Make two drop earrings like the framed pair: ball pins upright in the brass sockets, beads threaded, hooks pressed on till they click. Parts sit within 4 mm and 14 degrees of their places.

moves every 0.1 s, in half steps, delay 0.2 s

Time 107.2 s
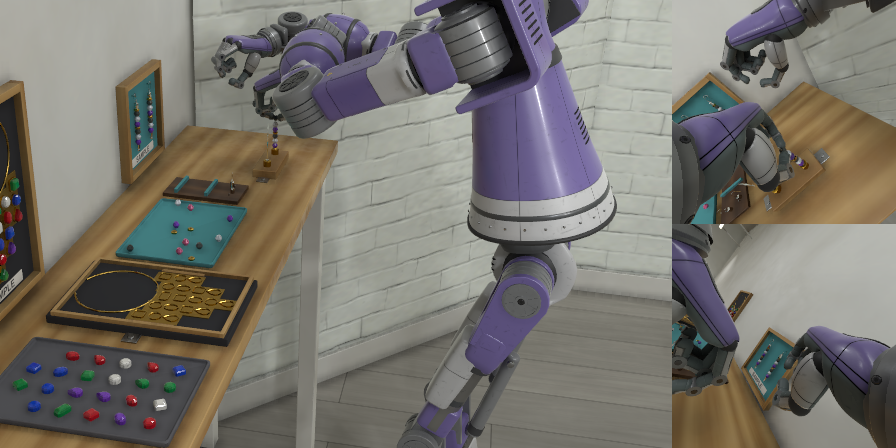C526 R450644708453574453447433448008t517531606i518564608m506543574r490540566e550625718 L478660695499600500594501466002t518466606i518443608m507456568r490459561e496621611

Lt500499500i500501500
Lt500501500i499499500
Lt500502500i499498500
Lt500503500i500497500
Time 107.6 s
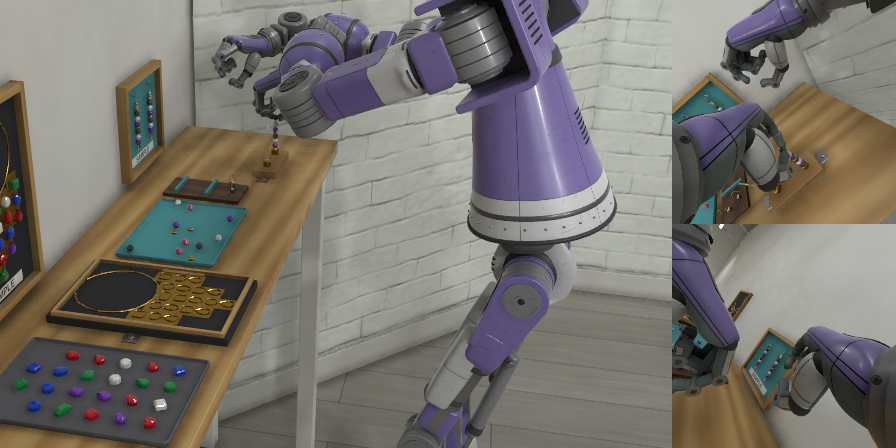C526 R450644708453574453447433448008t517531606i518564608m506543574r490540566e550625718 L478660695499600500594501466002t518466607i519443608m507456568r490459561e496621611

Lt500503500i500497500
Li499496500m500500502r500500502
Lm500500504r500501503
L500496500m500501504r500501504
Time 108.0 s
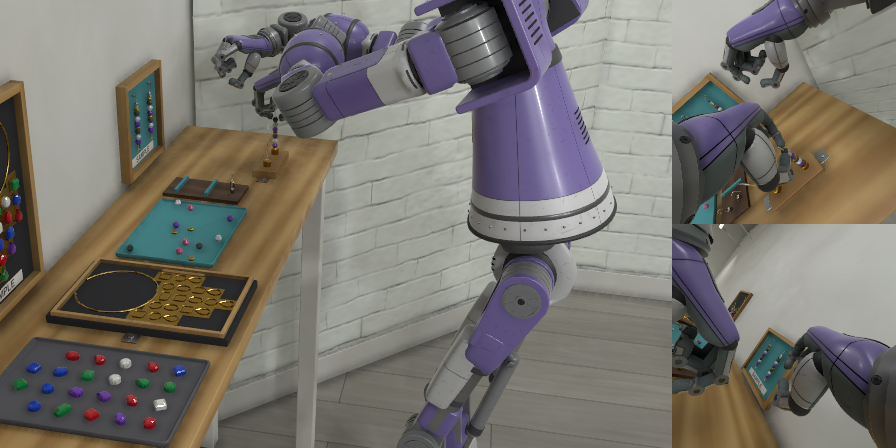C526 R450644708453574453447433448008t517531606i518564608m506543574r490540566e550625718 L478660695499600500594501466007t518469607i518439608m507456568r490459561e496621611

L500476500i500499500m500500502r500501503
L498454496m500500502
L493450468500498500500r500500501
L484460438e470490449
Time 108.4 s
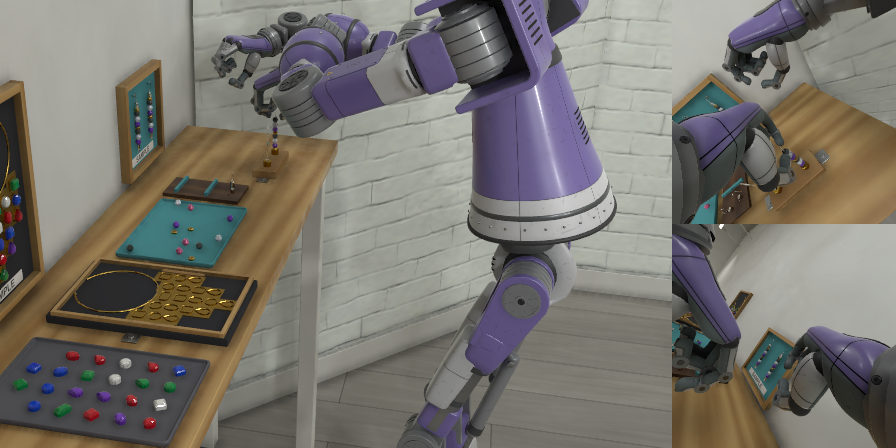C526 R450644708453574453447433448008t517531606i518564608m506543574r490540566e550625718 L478658695499600501594501466008t518470607i518437608m507457572r490460565e495620611

L478478411498496499500e467498423
L474490400498494499500m500500501e472506412
L475502396498494499500e480512405
L475510396500494500500e487512400
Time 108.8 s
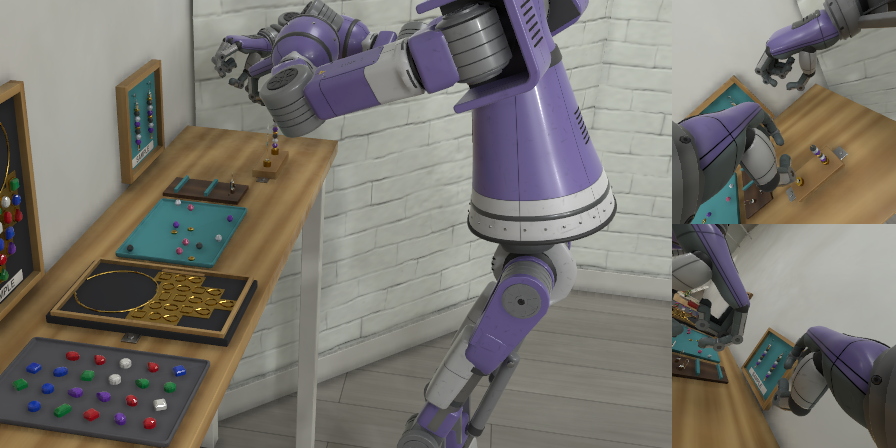C526 R450644708453574452447433448008t517531606i518564608m506543574r490540566e550625718 L475650683499600501595501467008t518470607i518436608m507456573r490460566e490618601

L476516394500492500500
L476520394498492499500
L478522396498492499500
L478522396498492499500
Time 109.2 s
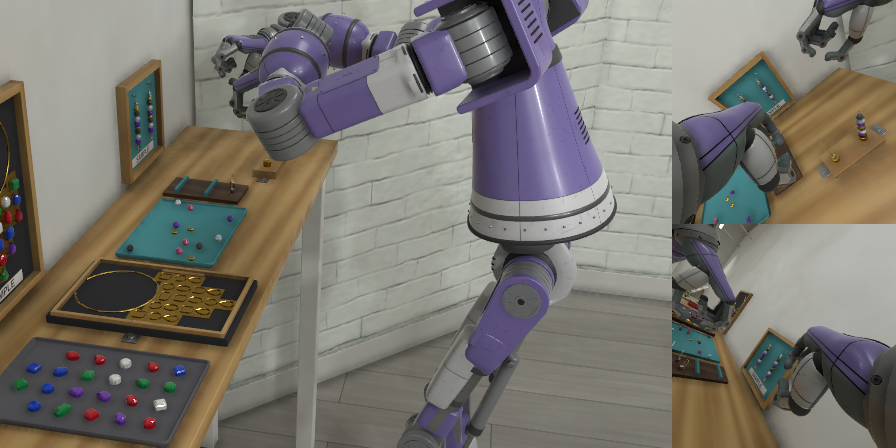C526 R450644708453574452447433448008t517531606i518564608m506543574r490540566e550625718 L469652659499600501596501473009t518470607i518436608m507456574r490460566e487622575

L478522398500494500500e516492399
L477520400500494500500e521484400
L478520398500492500500e527480402
L478522398498492499500
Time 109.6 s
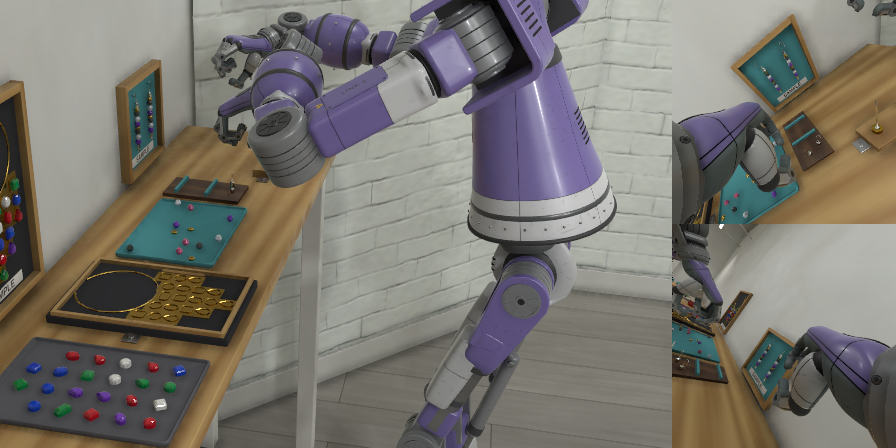C526 R450644708453574452447433448008t517531606i518564608m506543574r490540566e550625718 L465656639499600501597501477009t518470607i518436608m507456574r490460566e490622558

L478524396498492499500
L478520398500492500500
L478522396500492500500
L478520398500494500500
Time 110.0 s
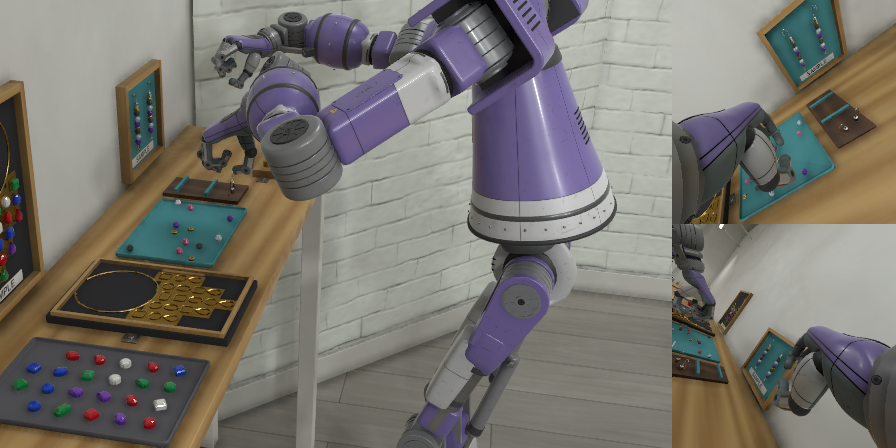C526 R450644708453574452447433448008t517531606i518564608m506543574r490540566e550625718 L459661615500600500599500483009t518470607i518436608m507456574r490460566e499615533

L476522397500494500500
L477522400500492500500
L478524417
L478526435499494502500
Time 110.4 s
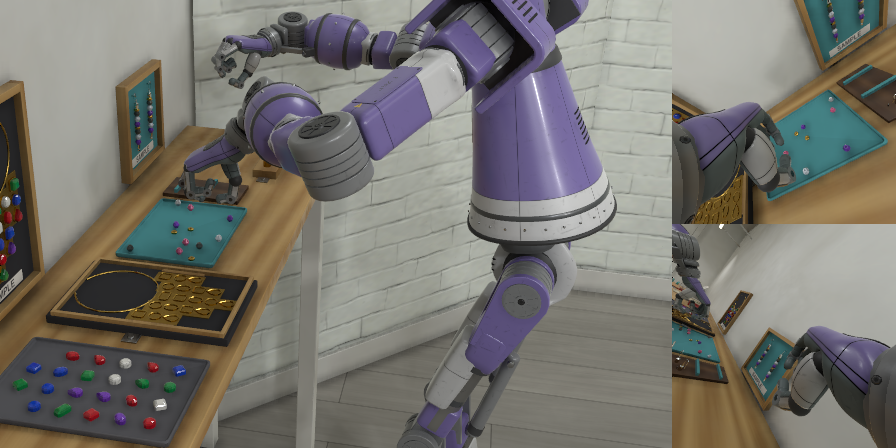C526 R450644708453574452447433448008t517531606i518564608m506543574r490540566e550625718 L455665596500600500599500488009t518470607i518436608m507456574r490460566e507609521

L478532458
L482532475
L488520490500500500500
L495508496
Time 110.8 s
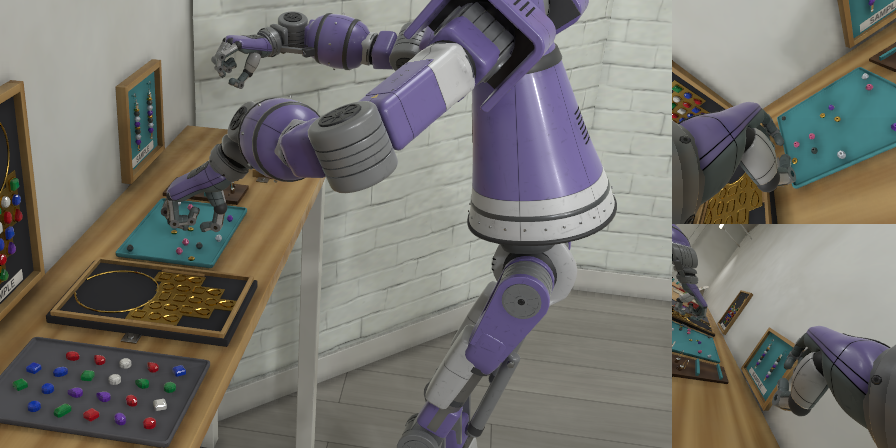C526 R450644708453574453447433448008t517531606i518564608m506543574r490540566e550625718 L451671581499600500600501492009t518470607i518436608m507456574r490460566e512603515

hold
hold
hold
L500520503e495504506
L501538506
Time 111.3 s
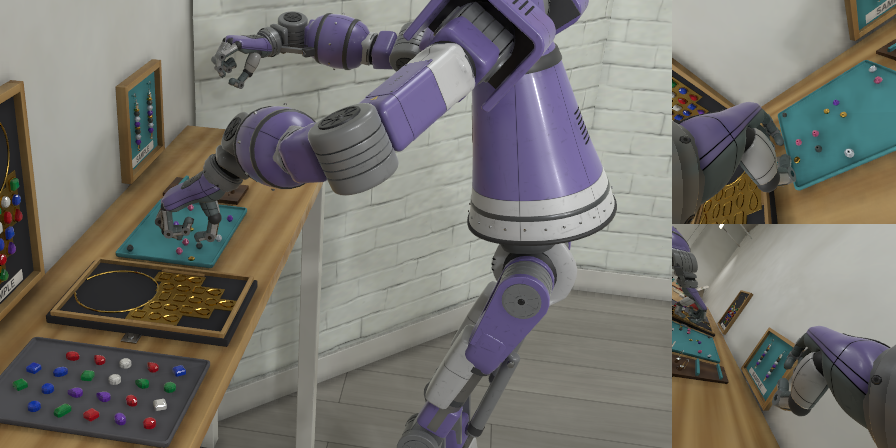C526 R450644708453574453447433448008t517531606i518564608m506543574r490540566e550625718 L449673580499600500600501492009t518470607i518436608m507456574r490460566e512604515

L499540504
L502536501
L500526500
L502518501
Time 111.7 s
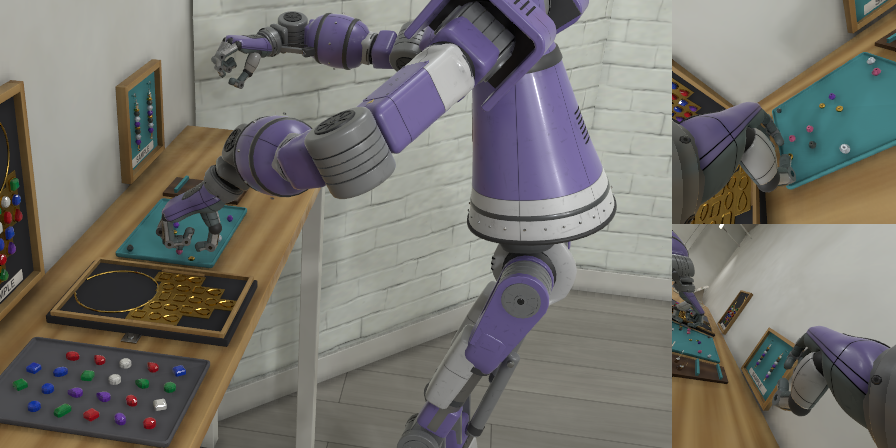C526 R450644708453574453447433448008t517531606i518564608m506543574r490540566e550625718 L449680580499600500600501492009t518470607i518436608m507456574r490460566e511607517

L500508500
hold
hold
hold
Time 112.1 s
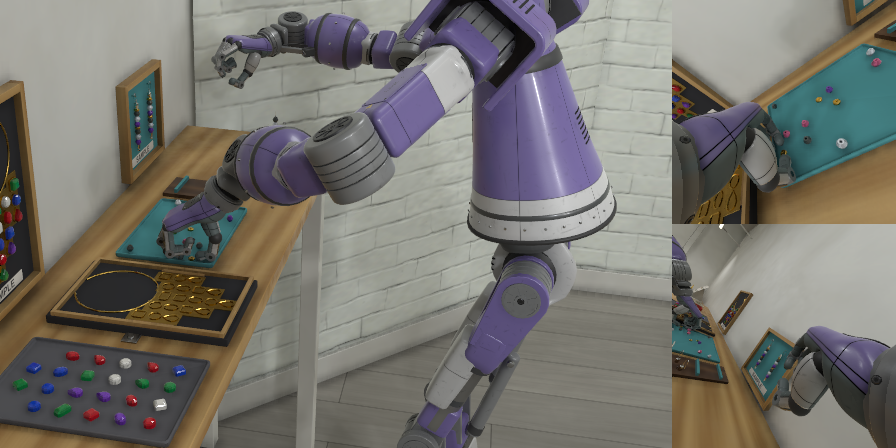C526 R450644708453574453447433448008t517531606i518564608m506543574r490540566e550625718 L449683581499600500600501492009t518470607i518436608m507456574r490460566e511608518

hold
hold
hold
hold
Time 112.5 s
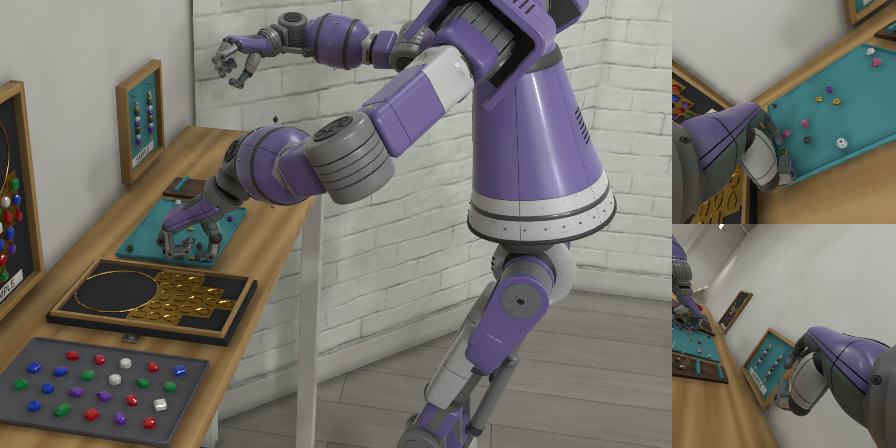C526 R450644708453574452447433448008t517531606i518564608m506543574r490540566e550625718 L449683580500600500600500492009t518470607i518436608m507456574r490460566e511608518

Lt500498500i500502500
Lt500495500i500505500
hold
Li501505500
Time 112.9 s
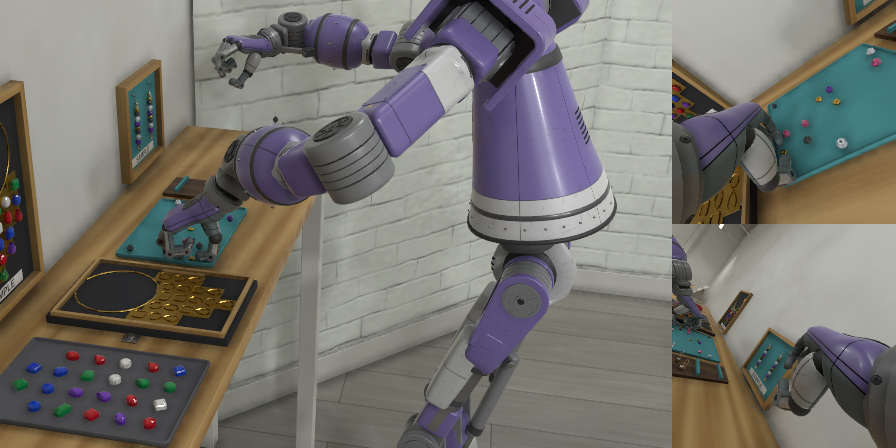C526 R450644708453574452447433448008t517531606i518564608m506543574r490540566e550625718 L449683580500600500600500492008t518470607i518437608m507456574r490460566e511608518

Lt500498500i501505500
hold
Lt500498500i500500501
Lt500501499i500501499m500500499
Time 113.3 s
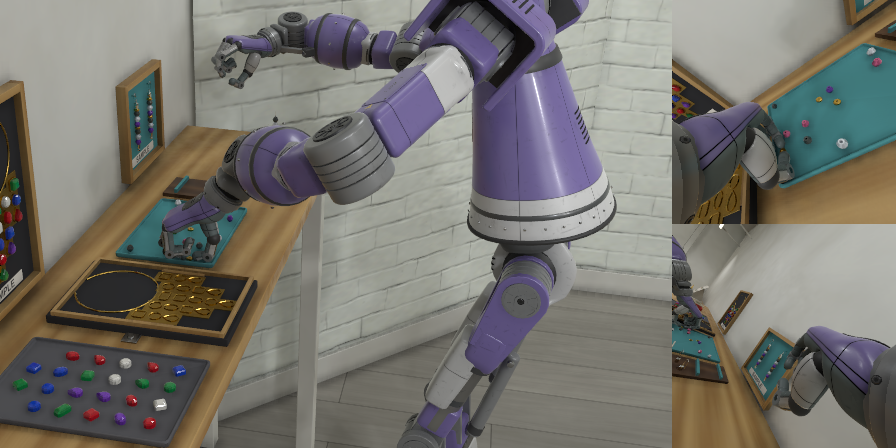C526 R450644708453574453447433448008t517531606i518564608m506543574r490540566e550625718 L449683580499600500600501492000t518465607i519443608m507456574r490460566e511608518

L503502500t500499498i500503498m500500497r500500497
L502490501
L503472505t500497499i500504499m500500497r500500497
L505462525500502500500m500500497r500500497
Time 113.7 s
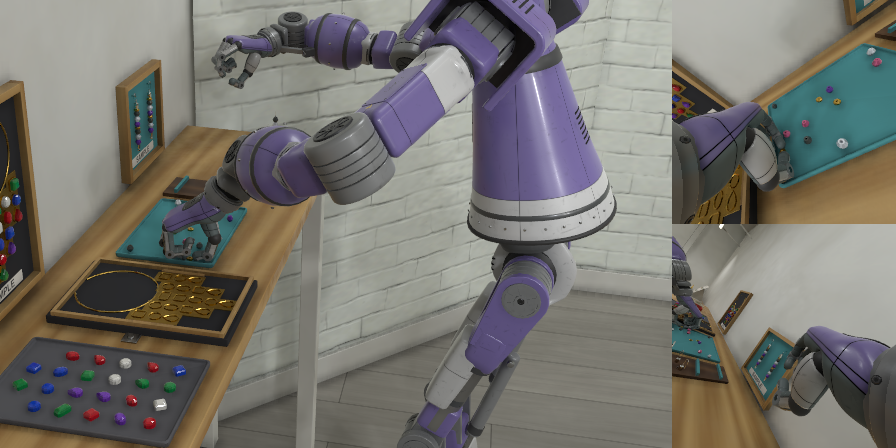C526 R450644708453574453447433448008t517531606i518564608m506543574r490540566e550625718 L449683580499600500600501492000t517465606i519444607m507456572r490460564e511608517

L512464549500504500500m500500497
L518468575500506500500m500500497r500500497
L521466593500508500500m500500497r500499497
L525468601500508500500e460536555
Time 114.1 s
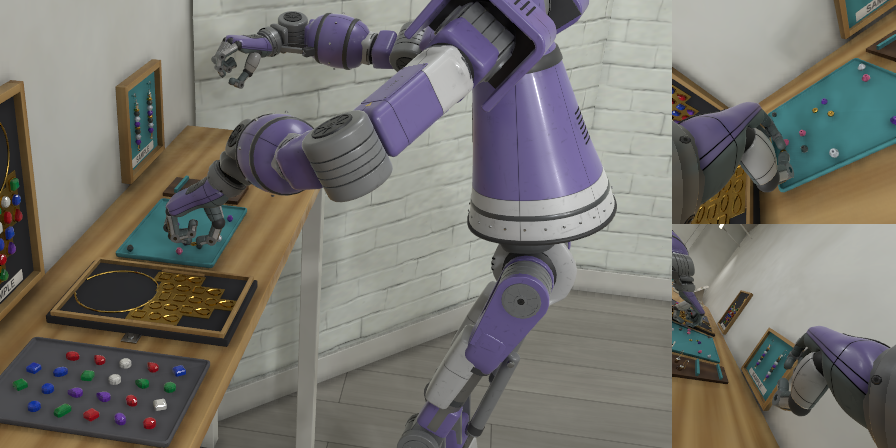C526 R450644708453574453447433448008t517531606i518564608m506543574r490540566e550625718 L451676587499600500599501490000t518465606i519444608m507456569r490460561e509610520

L525468601500508500500i501504498m500500497e458534564
L525468601498508499500m500499498r499499499e457534571
L525466604500508500500e459532580
L525470604500508500500e461528585
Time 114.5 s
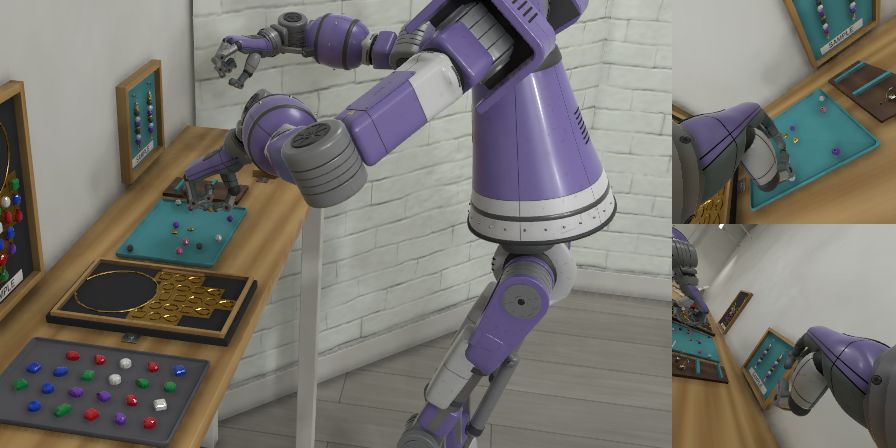C526 R450644708453574453447433448008t517531606i518564608m506543574r490540566e550626718 L455670606499600500599501485000t518465606i519444608m507456566r490459558e502615529

L524468603500508500500
L525468599500508500500
L525468601500508500500
L526468603500508500500
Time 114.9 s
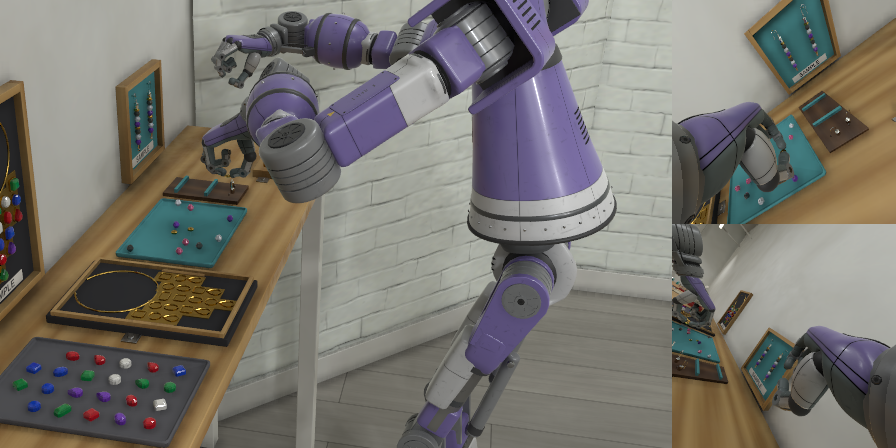C526 R450644708453574453447433448008t517531606i518564608m506543574r490540566e550625718 L461662630499600500598501478001t518465606i519444608m507455565r489458557e492622552

L526468603500506500500e478496601
L525466604501506498500
L523468600500508500500
L526472603500508500500
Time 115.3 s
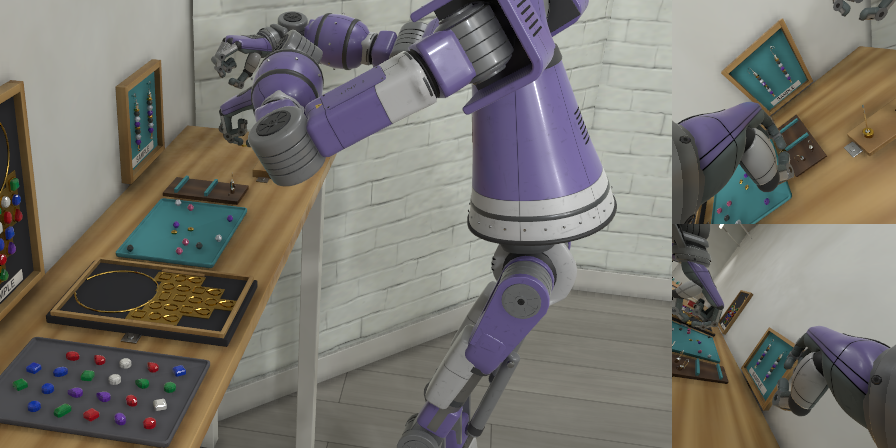C526 R450644708453574453447433448008t517531606i518564608m506543574r490540566e550625718 L466656649499600500597501474001t518465606i519444608m507455565r489458557e489623568

L527476605502508501500
L527486605e511482600
L525494604502504501500e517480598
L522502596e524484587
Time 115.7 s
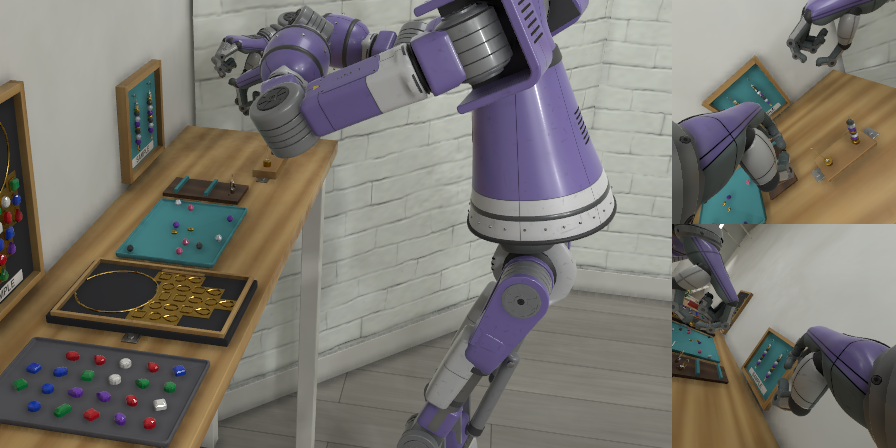C526 R450644708453574453447433448008t517531606i518564608m506543574r490540566e550625718 L472650671500600500595500469001t518465606i519444608m507455565r489458557e488621590

L521506585500504500500
L514514556
L507524526
L502522507
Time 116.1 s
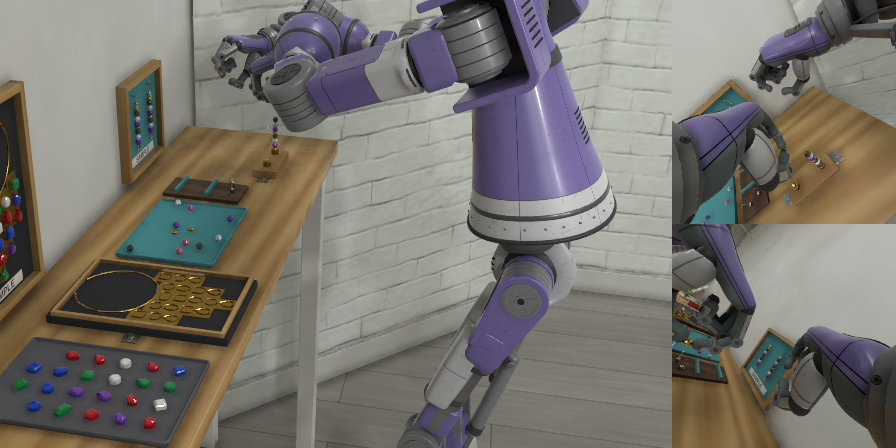C526 R450644708453574453447433448008t517531606i518564608m506543574r490540566e550625718 L477650693500600499594500466001t518465606i519444608m507455565r489458557e494617611

hold
L500502500
hold
hold
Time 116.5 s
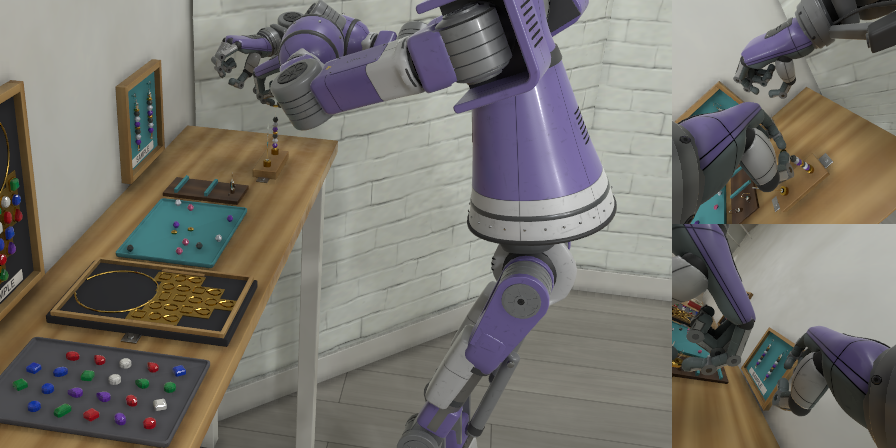C526 R450644708453574453447433448008t517531606i518564608m506543574r490540566e550625718 L477653695499600500594500466001t518465606i519444608m507455565r489458557e495618612

hold
L500504500e496496499
L500508500e494492498
L499510502e494492498
L499512502e495492496
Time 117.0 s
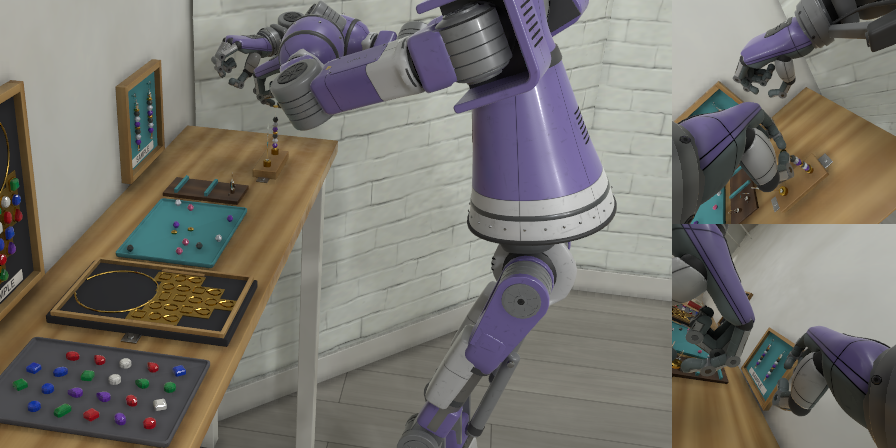C526 R450644708453574452447433448008t517531606i518564608m506543574r490540566e550625718 L478654695499600500594500466001t518465606i519444608m507455565r489458557e495618612

L500518500e498500496
L501518498
hold
L500504500
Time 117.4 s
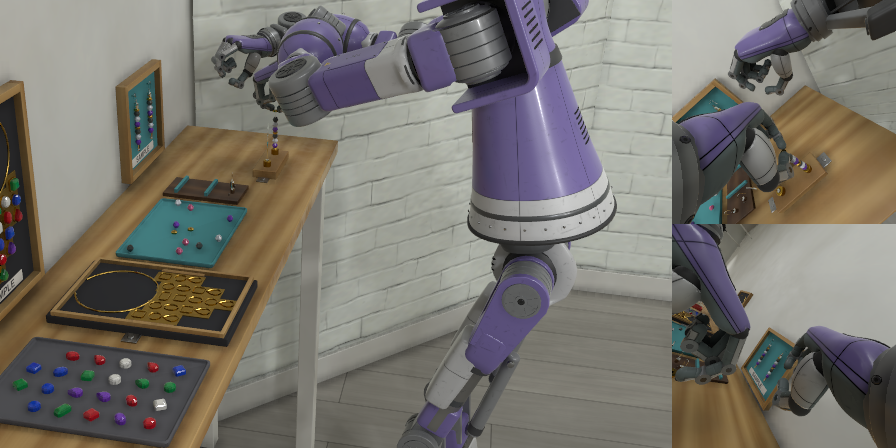C526 R450644708453574453447433448008t517531606i518564608m506543574r490540566e550625718 L477656695499600500594501466001t518465606i519444608m507455565r489458557e494616612

hold
hold
Lt500498499i500503498
Lt500499500i500501500
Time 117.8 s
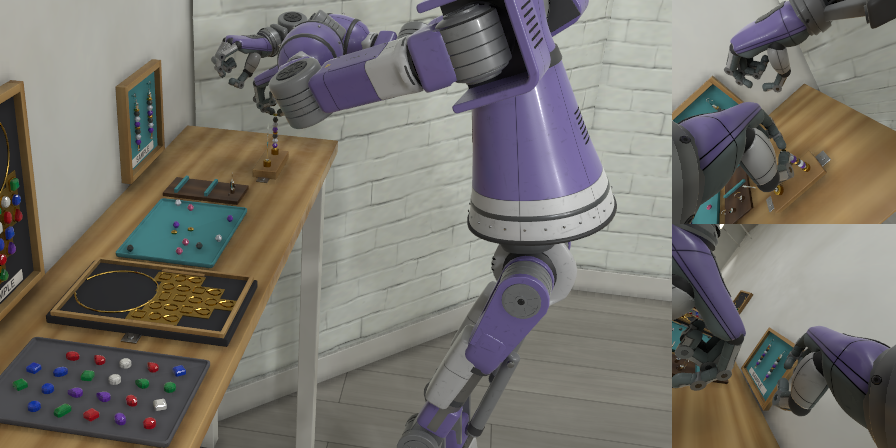C526 R450644708453574453447433448008t517531606i518564608m506543574r490540566e550625718 L477658695499600500594501466001t518465606i519444608m507455565r489458557e494617611

Lt500501500i500499500
Lt500502500i500498500
Lt500503501i500497500
Lt500505500i499493500m500501503r500501503
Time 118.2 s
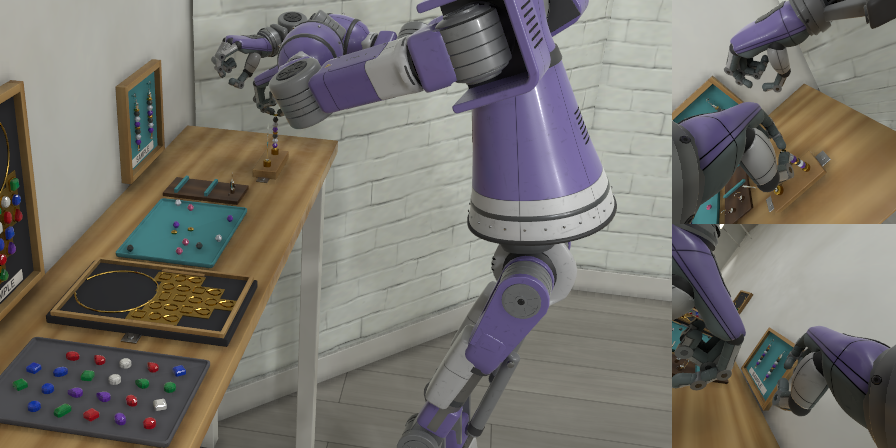C526 R450644708453574453447433448008t517531606i518564608m506543574r490540566e550625718 L478658695499600500594500466001t517466606i519444608m507455565r489458557e494617611

Lt500503500m500501506r500501505
Lm499500506r501502506
L500496500m499500506r501501505
L500474500
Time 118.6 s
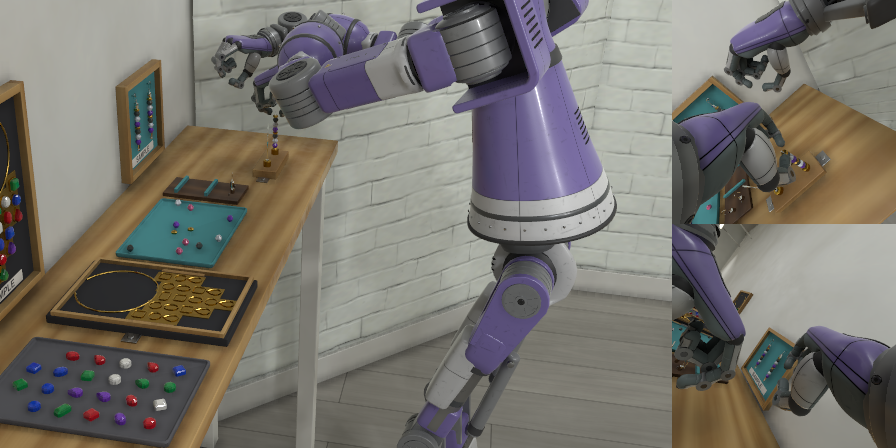C526 R450644708453574453447433448008t517531606i518564608m506543574r490540566e550625718 L478658695499600500594500466009t517470606i518437608m507456569r489459561e494617611

L498454493m500500502r500500502
L491458458500508500500m500500501
L483478421500516500500m500500501
L478490398501518498500r500500501e461504387
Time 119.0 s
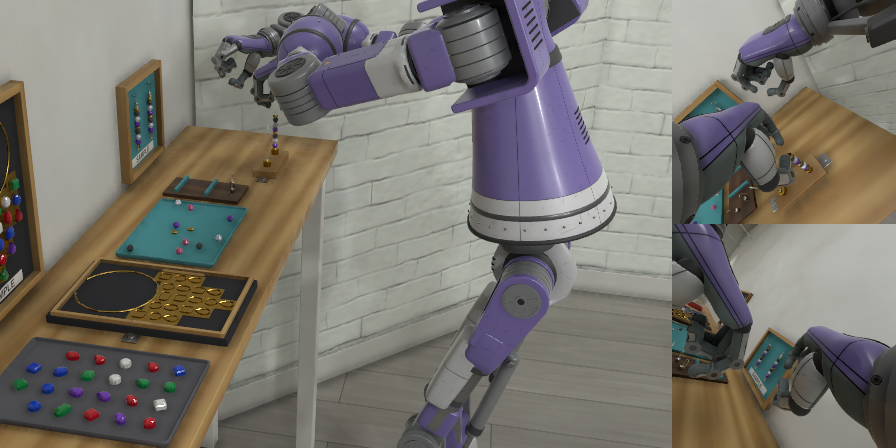C526 R450644708453574453447433448008t517531606i518564608m506543574r490540566e550625718 L478653695499600500594501466009t517470606i518436608m506456573r490460565e493615611

L478498396500520500500
L481506404498524499500
L485514415498528499500
L485520418498532499500
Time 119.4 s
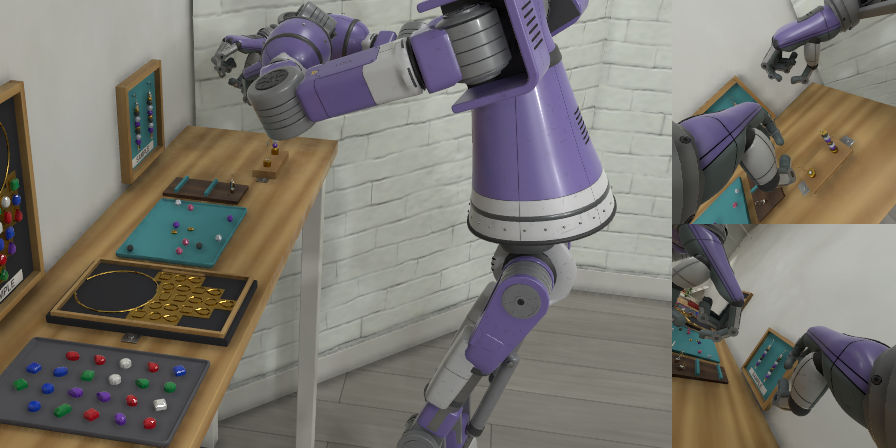C526 R450644708453574453447433448008t517531606i518564608m506543574r490540566e550625718 L473650673499600501588501452009t517470606i518436608m506457574r490460566e485616584

L487524422500536500500
L487528422500538500500e510488391
L487526424500536500500
L487528422498536499500
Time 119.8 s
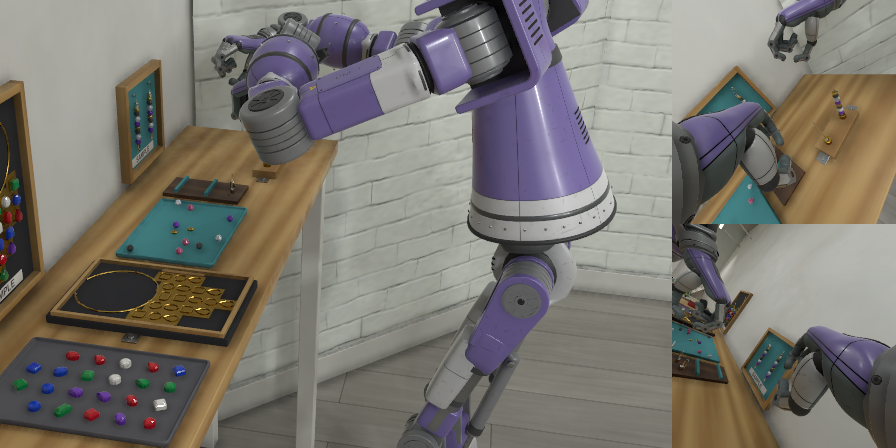C526 R450644708453574452447433448008t517531606i518564608m506543574r490540566e550625718 L470653658499600500576501435009t517470606i518436608m506457574r490460566e486617567

L487526422500536497500
L487526422501536498500
L487526424500536500500
L489528423498536499500
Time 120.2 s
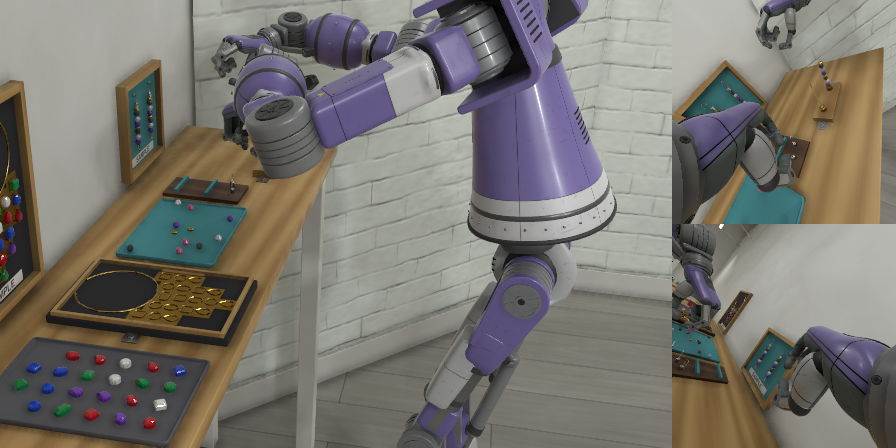C526 R450644708453574453447433448008t517531606i518564608m506543574r490540566e550625718 L468659642500600500556500417009t517470606i518436608m506457574r490460566e490613546

L486528423500536500500
L485530433500536500500
L484534448500532500500
L483538473500520500500
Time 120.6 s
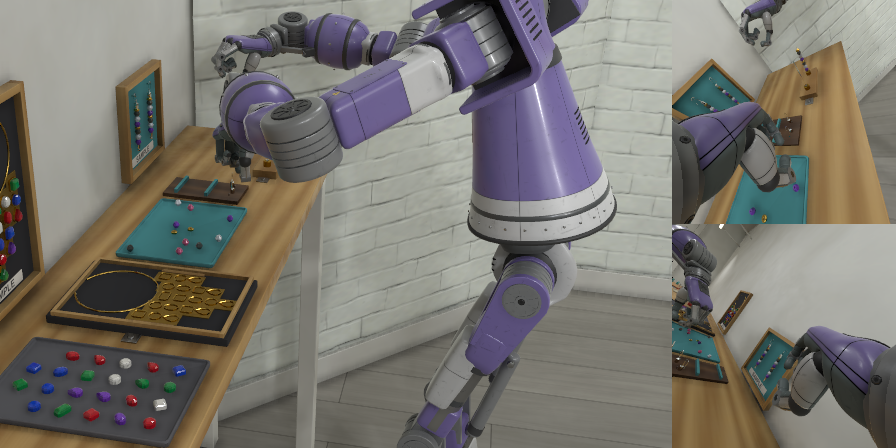C526 R450644708453574452447433448008t517531606i518564608m506543574r490540566e550625718 L465665624500600501529501404009t517470606i518436608m506457574r490460566e497607531

L484538494
L490524502
hold
L500500500
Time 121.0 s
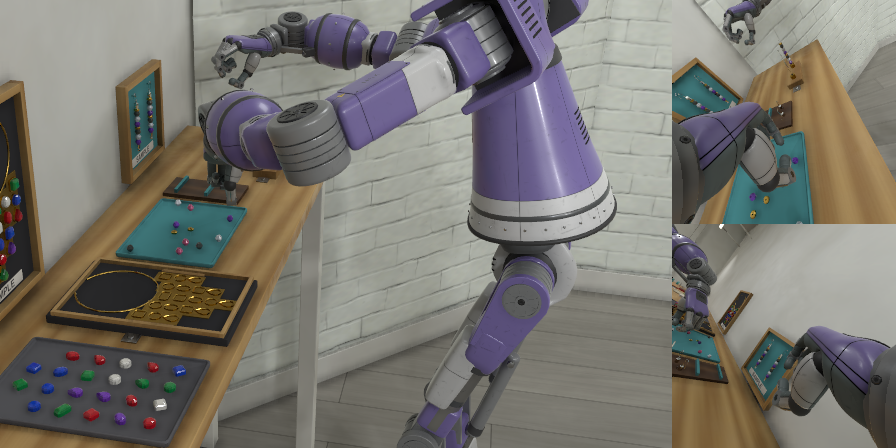C526 R450644708453574453447433448008t517531606i518564608m506543574r490540566e550626718 L461673619500600501518501402009t517470606i518436608m506457574r490460566e498609531

hold
hold
L502520501
L502538501
L500544500e497510510
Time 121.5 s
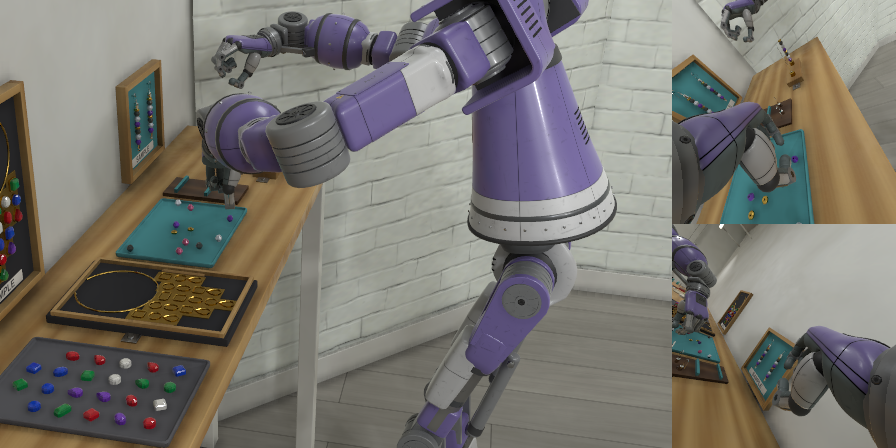C526 R450644708453574453447433448008t517531606i518564608m506543574r490540566e550625718 L461673619500600501518501402009t517470606i518436608m506457574r490460566e498610531

L500534500e498508509
L499524502
L500518500
hold
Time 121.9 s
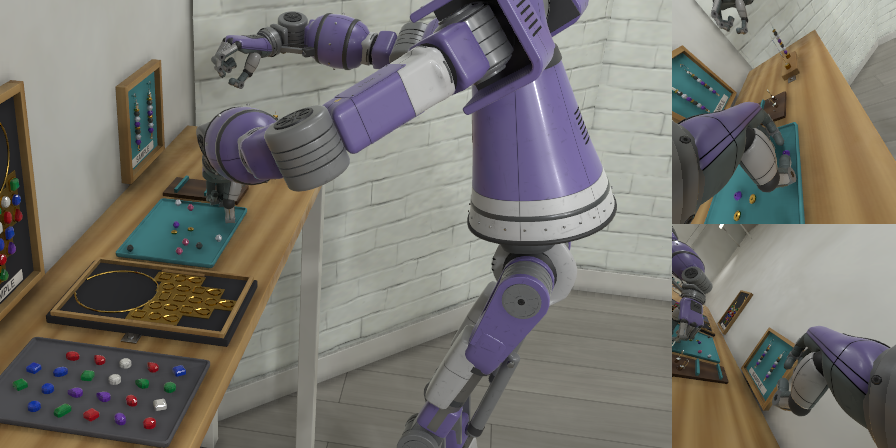C526 R450644708453574453447433448008t517531606i518564608m506543574r490540566e550625718 L461681619500600501518501402009t517470606i518436608m506457574r490460566e497611533

hold
Lt500499500
hold
hold
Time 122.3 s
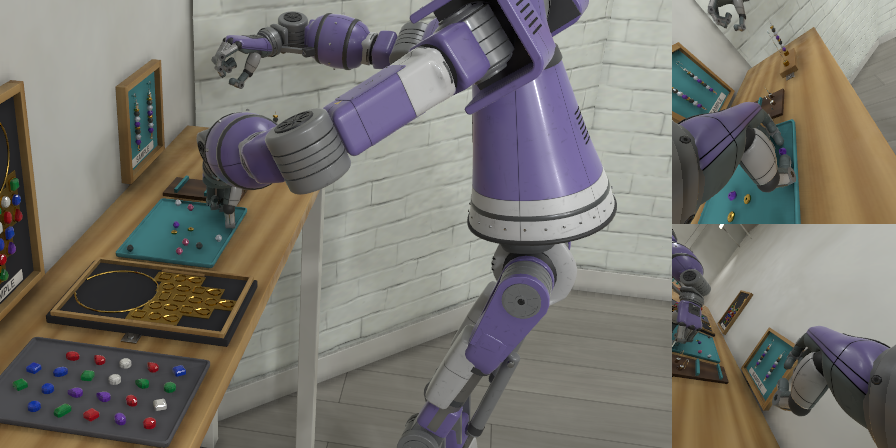C526 R450644708453574453447433448008t517531606i518564608m506543574r490540566e550625718 L461683619500600501518501402009t517470606i518436607m506457574r490460566e498613533

hold
hold
Lt500495500i500505500
hold
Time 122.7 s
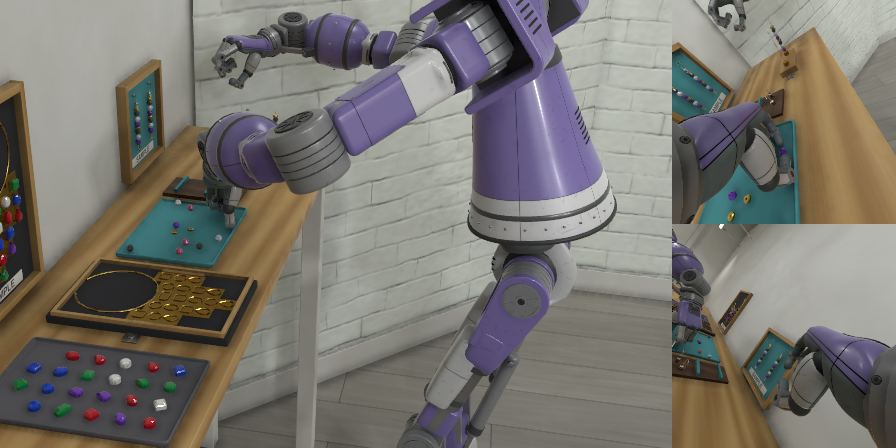C526 R450644708453574453447433448008t517531606i518564608m506543574r490540566e550625718 L461683619500600501518501402008t517470606i518436607m506457574r490460566e498613533

hold
Li500505500
hold
Lt500502500i500501500
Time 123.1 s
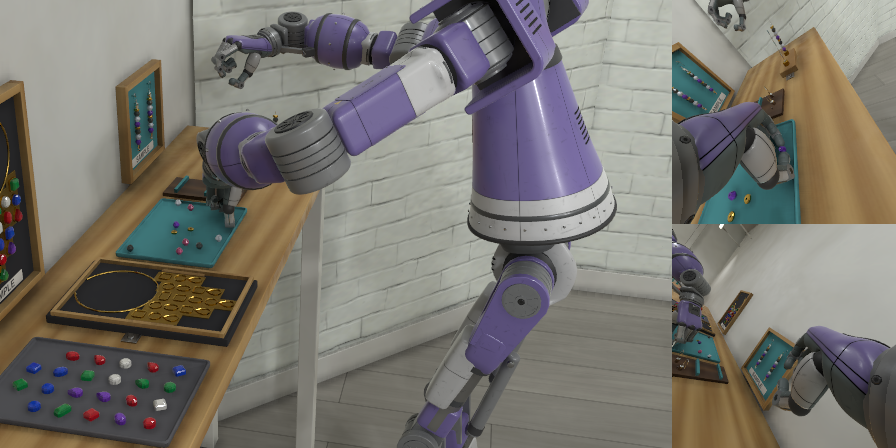C526 R450644708453574453447433448008t517531606i518564608m506543574r490540566e550625718 L461683619500600501518501402002t517465606i518440608m506457574r490460566e498613533

Lt500501499i500500499m500500498r500500498
Lm500500497r500500497
L500494500t500498499i500502500m500500497
L502478501i500503500m500500497r500500497
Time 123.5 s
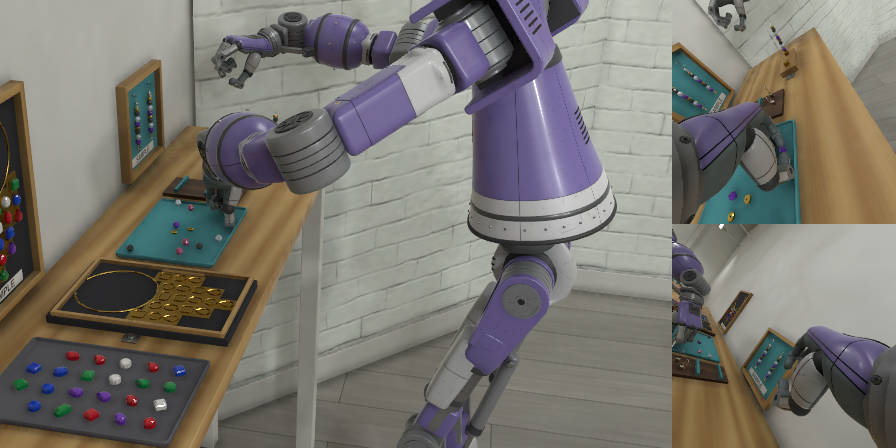C526 R450644708453574453447433448008t517531606i518564608m506543574r490540566e550625718 L461683619500600501518501402003t517466606i518441607m506456573r490460565e498613533

L503462513500494500500
L506458531500484500500m500500498r500499498
L512460549500474500500t500498499
L513460563500468500500r500499499
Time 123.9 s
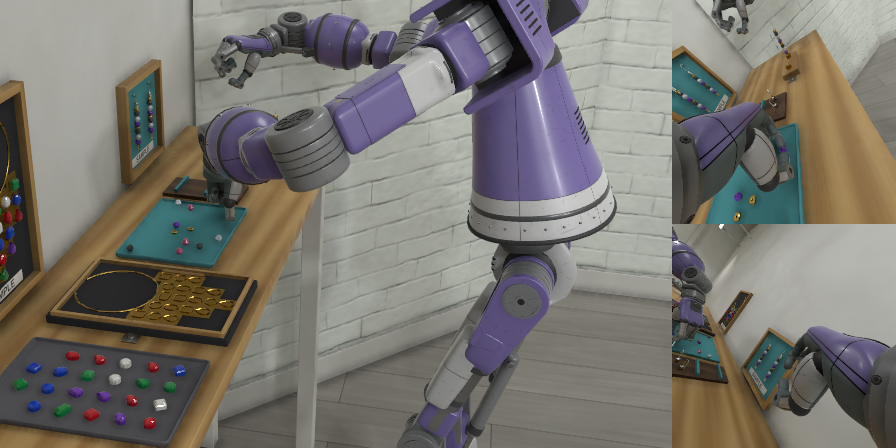C526 R450644708453574453447433448008t517531606i518564608m506543574r490540566e550625718 L462679620500600501519501402002t517466606i518443608m506456570r490460562e497611533

L515460570500464500500i500502499
L516460571500462500500
L516460571500462500500
L515460570500462500500
